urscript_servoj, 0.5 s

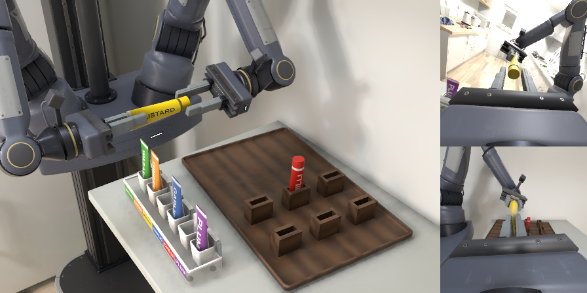R joints -7 34 -29 109 75 97 29, 426 -88 294, 0 100 1, 100 0 9, 8. L joints -25 40 -39 111 87 97 55, 427 18 295, 0 -100 0, -92 0 38, 34. Torso joints 580. Base. Camera 1215 -418 782, -70 45 -55, 55 83 -2
servoj([-0.1224, 0.6013, -0.5011, 1.8971, 1.3043, 1.6891, 0.5014]) # right
rq_move(236) # right
servoj([-0.4423, 0.6972, -0.6894, 1.9426, 1.5157, 1.6899, 0.9677]) # left
rq_move(177) # left
set_torso([0.580])
set_base([0.000, 0.000, 0.0000])

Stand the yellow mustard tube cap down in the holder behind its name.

servoj([-0.1223, 0.6015, -0.5007, 1.8972, 1.3051, 1.6899, 0.5010]) # right
rq_move(239) # right
servoj([-0.3954, 0.6569, -0.7345, 1.9109, 1.4229, 1.7167, 1.0016]) # left
